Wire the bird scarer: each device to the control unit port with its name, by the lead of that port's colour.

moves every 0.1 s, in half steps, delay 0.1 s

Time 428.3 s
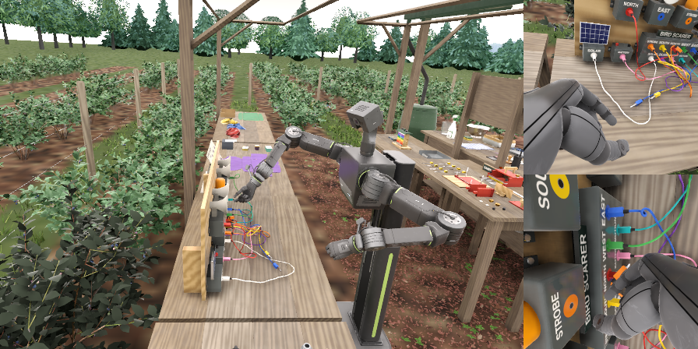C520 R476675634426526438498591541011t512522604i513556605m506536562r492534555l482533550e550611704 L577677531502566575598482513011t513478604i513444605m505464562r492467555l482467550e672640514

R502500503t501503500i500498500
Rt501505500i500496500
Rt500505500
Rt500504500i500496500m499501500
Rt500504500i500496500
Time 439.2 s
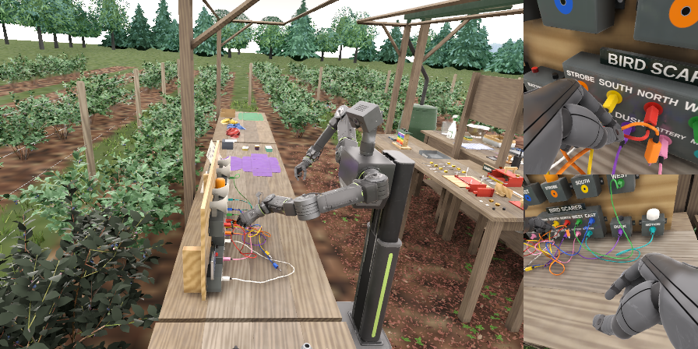C520 R568677718508566425402517504012t512522605i513557606m505537562r492534555l482533550e629584742 L482703624453575547571500570000t513464605i514456606m505463555r492466550l482467545e552646557

Lr500499498
L503494498t503474487i505526486m500499498l500499499
L503486500t503475488i505525487l500499499
L502472503t503476488r500499499
L502454506i505524488l500499499
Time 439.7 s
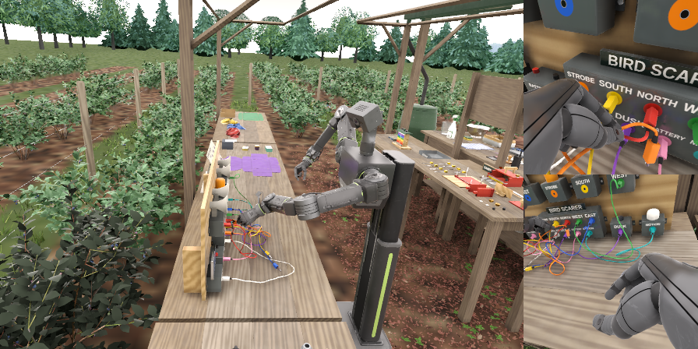C520 R568677718508566425402517504012t512522605i513557606m505537562r492534555l482533550e629584742 L482701624453575547571500570000t513464605i514456606m505462553r492465548l482466543e552645557

L503440508t502476489e490450500
L508428507t502476489r499499499e487424502
L513422508e488414504
L524422509e491410504
Re500502500 L535428514t502477489e495414506
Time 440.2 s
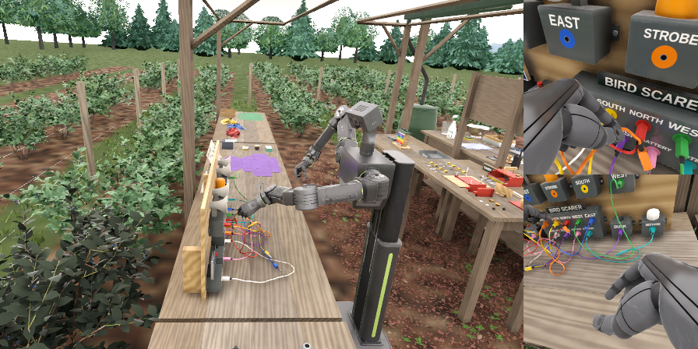C520 R568677718508566425402517504012t512522605i513557606m505537562r492534555l482533550e629584742 L483688626453574547571500570000t513465605i514457606m505462553r491464547l482465543e550632557

L546440515e499420508
L549454516500500500500i504523488e499432516
L546470515e501446514
L537482512e501460514
hold
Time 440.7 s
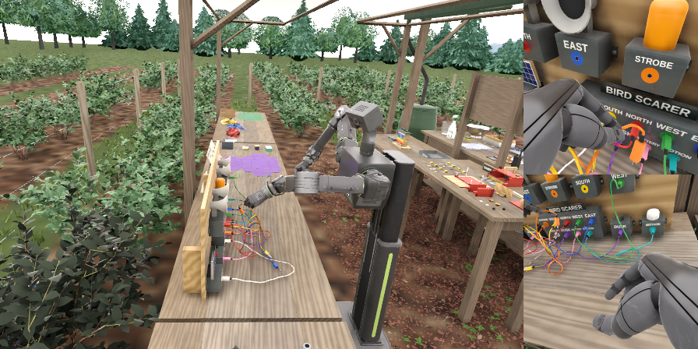C520 R569677718508566425402517504012t512522605i513557606m505537562r492534555l482533550e629585742 L492679630453574547571500570000t513465605i515457606m505462553r491464547l482465543e550619559

L513496500
Li504523489
hold
hold
hold
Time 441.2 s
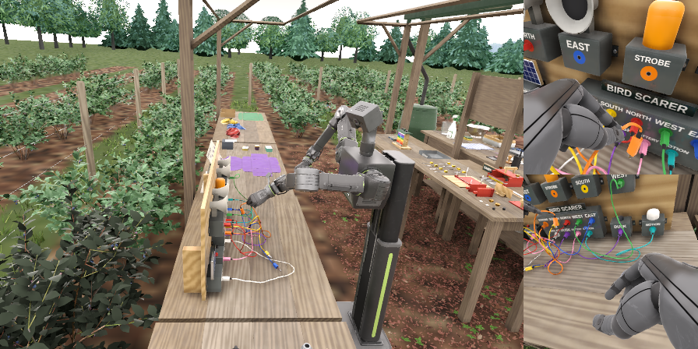C520 R568677718508566425402517504012t512522605i513557606m505537562r492534555l482533550e629585742 L493679630453575547571500570000t513465605i514457605m505462553r491464547l482465543e550618560

hold
L502498499
L503498500
hold
L503498500
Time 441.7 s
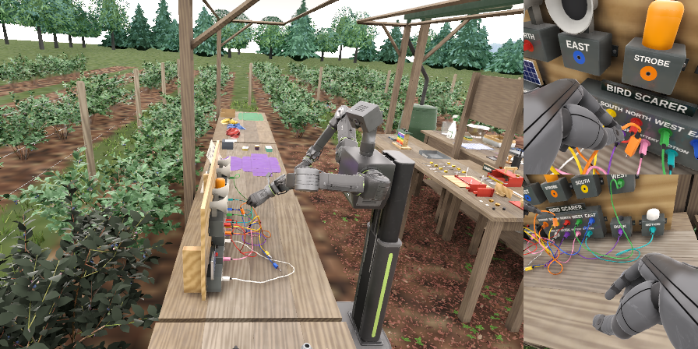C520 R568677718508566425402517504012t512522605i513557606m505537562r492534555l482533550e629585742 L493679630453575547571500570000t513465605i514458605m505462553r491464547l482465543e550618560

hold
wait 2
L513498498500502500500
L526498498502504499500e503482498
L546498501502508496500e505472494
L562498503502516493500e508468487
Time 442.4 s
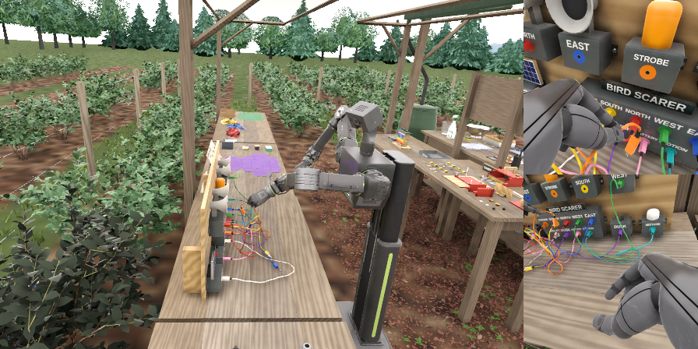C520 R568677718508566425402517504012t512522605i513557606m505537562r492534555l482533550e629585742 L495679630454575548572500569000t513465605i514458605m505462553r491464547l482465543e550616559

L583498510503528490500e511470474
L596498518503540488500e512480463
L601498524503550488500e514490455
L603496530502556489500e512498456
L596496535501558492500e511496464
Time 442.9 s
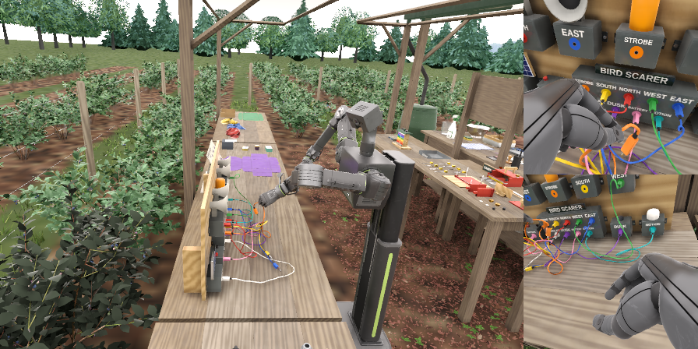C520 R568677718508566425402517504012t512522605i513557606m505537562r492534555l482533550e629585742 L514679635474576559587493548000t513465605i514457605m505462553r491464547l482465543e553612553

L588496537501560494500e510494473
L580496537502560496500e508492481
L576498538502560499500
L574502535503560500500
L571504534502558503500
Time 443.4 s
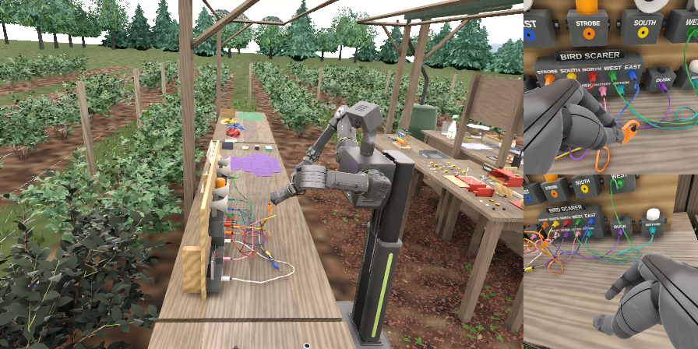C520 R568677718508566425402517504012t512522605i513557606m505537562r492534555l482533550e629585743 L529678642498576564598490514000t513465605i514457605m505462553r491464547l482465543e554611549

L571510532504558505500e501526484
L573516530505558506500e499546478
L576526528505558506500e499574478
L578538524506558508500e500588473
L577558520508554507500e505614476
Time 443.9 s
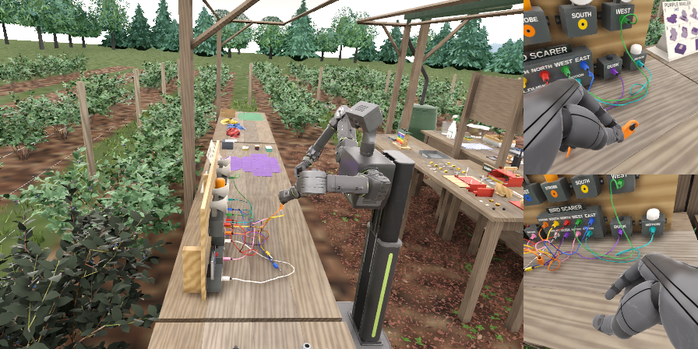C520 R568677718508566425402517504012t512522605i513557606m505537562r492534555l482533550e629585742 L544682649521576562597494475000t513465605i514457605m505462553r491464547l482465543e554621546

L572576516509548508500e512630479
L558590511508538507500e518632484
L542594506505528506500e526628488
L524592502e530616490
L512586499501508502500e534604492
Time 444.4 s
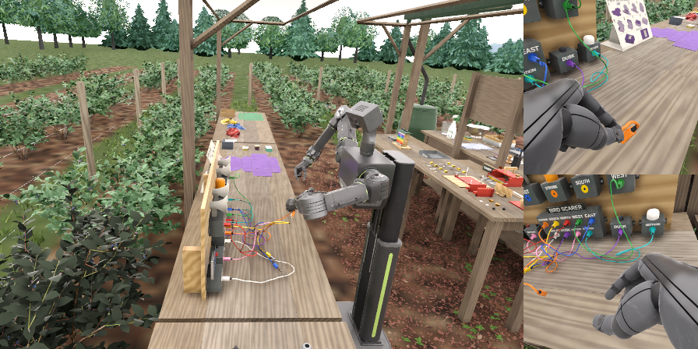C520 R568677718508566425402517504012t512522605i513557606m505537562r492534555l482533550e629585742 L556697652535574557586500449000t513465605i514457605m505462553r491464547l482465543e557645542

L504580495e535590494
L500574493500502500500e536580495
L496570488e535568494
L492566483e536558491
L488560474e533546488
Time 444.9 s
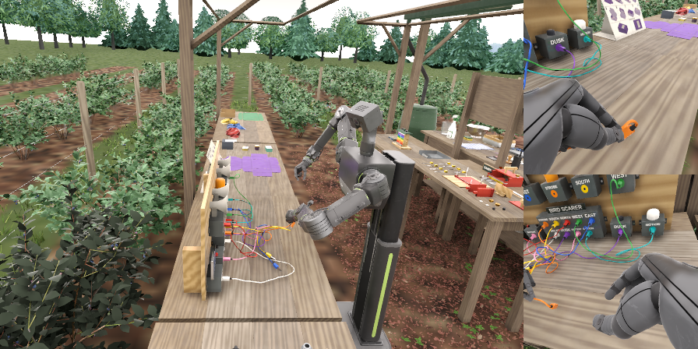C520 R568677718508566425402517504012t512522605i513557606m505537562r492534555l482533550e629585742 L556713651536574556584500446000t513465605i514457605m505462553r491464547l482465543e564661541

L483554468e530534483
L480548463e526524481
L476544458e523516480
L476538458e518510481
L477532460e514504482
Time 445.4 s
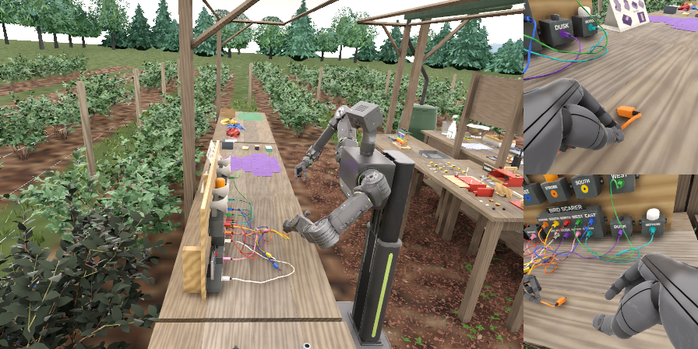C520 R568677718508566425402517504012t512522605i513557606m505537562r492534555l482533550e629585742 L552723644536574556584500446000t513465605i514457605m505462553r491464547l482465543e569666537

L480526463e509500486
L482522469
L486514475
L491510482t502477490i504522489
Lt502485494i503514494m500500502r500500501l500500501
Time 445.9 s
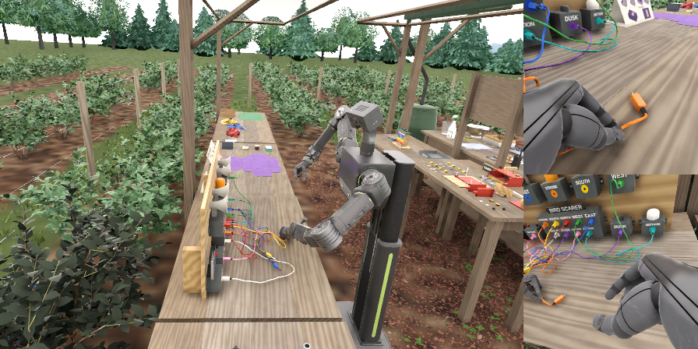C520 R568677718508566425402517504012t512522605i513557606m505537562r492534555l482533550e629585742 L548728638536574557584500446000t513465605i514457605m505462553r491464547l482465543e570665535

Lt500501498i500499499m500500505r501501505l501501504
Lt500512500i499486501m500502507l501503505
Lt500513500i499485500m500501507r500502507l501502506
Lt500512500i499486500m500500505
Lt500506500i499495500m500500502
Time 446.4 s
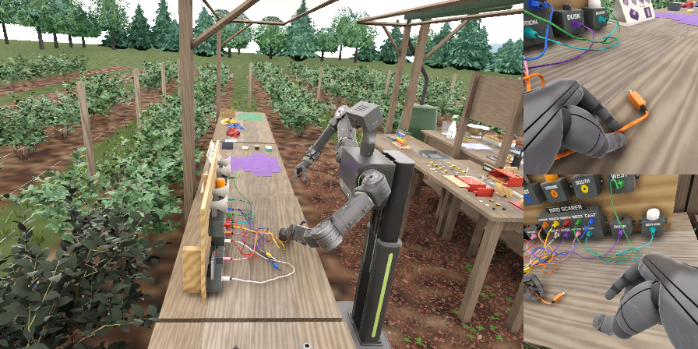C520 R568677718508566425402517504012t512522605i513557606m505537562r492534555l482533550e629585742 L548729637536574556584500446010t513476605i513444605m505464561r492466554l482468549e570665535

Lt500501500m500500502
L502496499m500500501
L502484499i500501500
L503470500
L506454505
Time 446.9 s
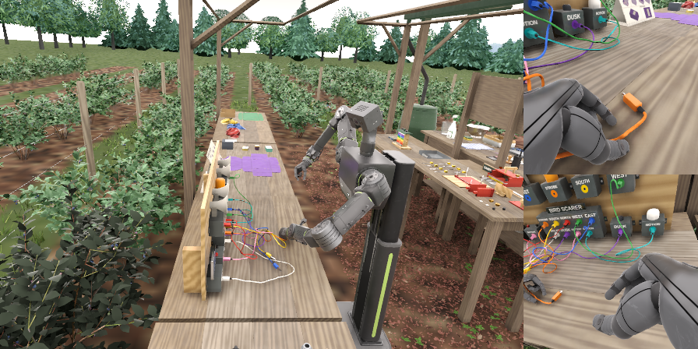C520 R568677718508566425402517504012t512522605i513557606m505537562r492534555l482533550e629585742 L548728637536574556584500446012t513478605i513443606m505464562r491467555l482467550e570664534

L508448511
L512454516
L514466515
L510480510
hold
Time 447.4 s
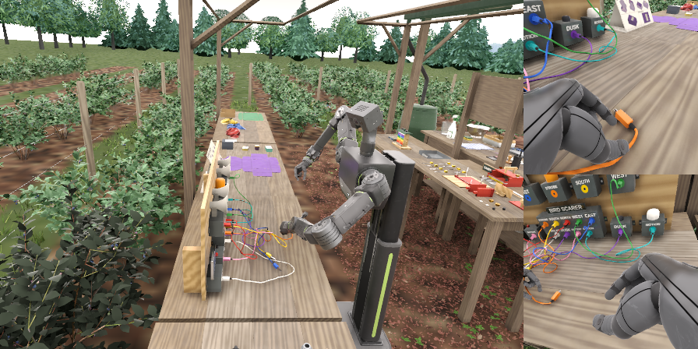C520 R568677718508566425402517504012t512522605i513557606m505537562r492534555l482533550e629585742 L549719640536574556584500446011t513478605i513443606m505464562r491467555l482467550e570662534

hold
hold
hold
hold
L502498499
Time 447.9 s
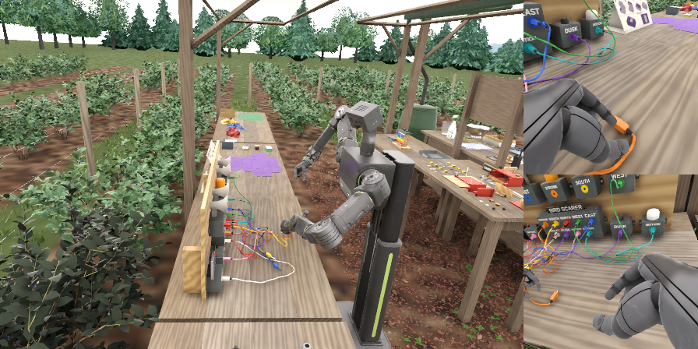C520 R568677718508566425402517504012t512522605i513557606m505537562r492534555l482533550e629585742 L550719640536574556584500446011t513478605i513443606m505464562r491467555l482467550e570663534

hold
R498498494496500498500 L502488499
R492496486484502495500e471502504 L503466500503498500500
R484492475470504490500e450506507 L504444485506494501500
R474488465456504485500e434514512 L503430450513488500500
R465484456444506482500e436530521 L506434408518480501500
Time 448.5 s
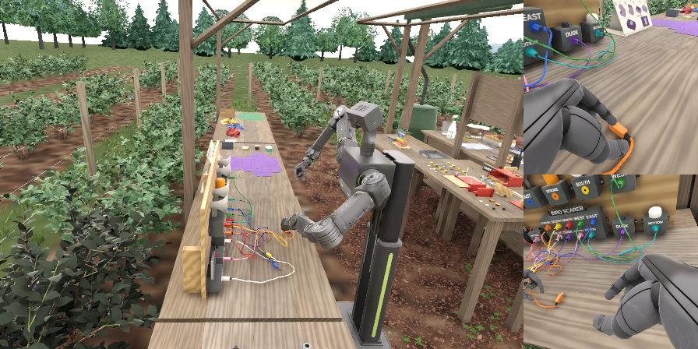C520 R567676715509558419402521504012t512522605i513557606m505537562r492534555l482533550e623585743 L550713640535574558585501448011t513478605i513443606m505464562r491467555l482467550e571661530

R460482450435506476500 L509450368524472499500e618482381
R456480445428506474500 L515470341526468498500e650482377
R455480444424504472500 L520484327525466496500e662468386
R454478445422502473500 L524490322520466497500e661450401
R454478449422500473500 L528490321518464497500
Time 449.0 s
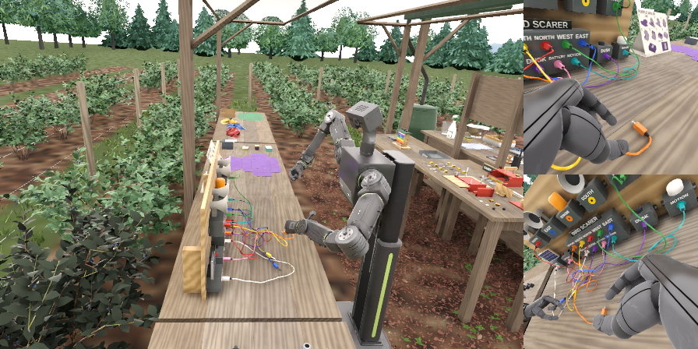C520 R558671705513514402407537493012t512522605i513557606m505537562r492534555l482533550e613598750 L551705614523563574594507466011t513478605i513443606m505463562r491467555l482467550e598656508

R455480454424500472500 L532488323515466496500
R456480455424498472500 L539482326512466496500
R458478457424498472500 L544472329509468496500
R460478460422496473500 L549464333507470492500
R462478463421496472500 L553454338502474489500
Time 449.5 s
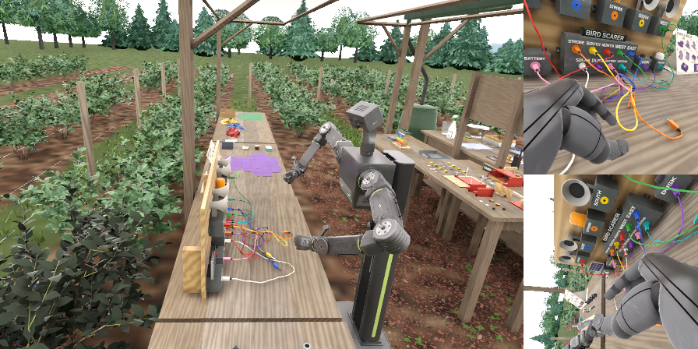C520 R549665696512460409416544470012t512522605i513557606m505537562r492534555l482533550e611620755 L557701580506556583599506489011t513478605i513443606m505463562r491467555l482467550e622634497

R466478468421494472500 L559446343498478484500e588360507
R468478471421492474500 L563436348493480480500e564336522
R470480477422490476500 L565426354489482478500e530312540
R473482480420490477500 L561418369485486476500e505310556
R476482485420488477500 L555418386483488478500e490326567
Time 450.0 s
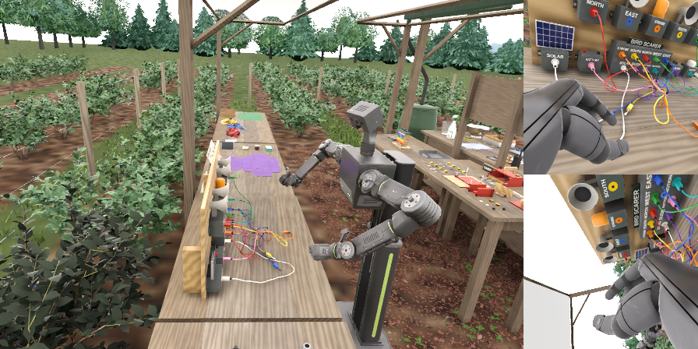C520 R541659690504415448426533441012t512522605i513557606m505537562r492534555l482533550e613647753 L569688546498559580600494506011t513477605i513443606m505463562r491467555l482467550e635603502

R480484490422486479500 L546424408484490479500e488360567
R484486495420484480500 L537438430487492482500
R486488501420484483500 L528456451492494486500
R488490504419484486500e503590450 L518474471
R490492507420482487500e517596440 L509488486
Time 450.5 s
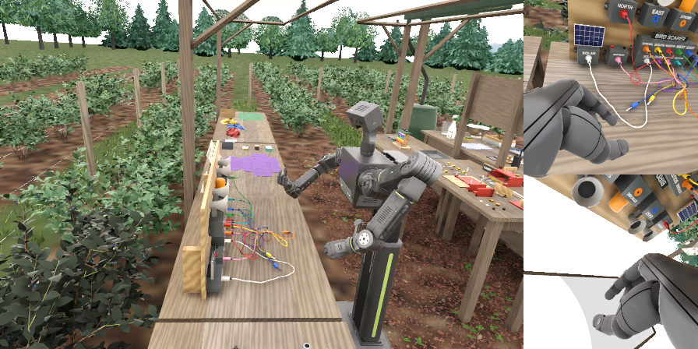C520 R537656691495400495435508424012t512522605i513557606m505537562r492534555l482533550e612666745 L576678533501566575598484513011t513477605i513443606m505463562r491467555l482467550e634582512

R493496510422482489500e530604427
R496500515421482492500e541606414
R497504520421482494500e545604401
R500506523420480497500e547598390
R502512526420480500500e547590382
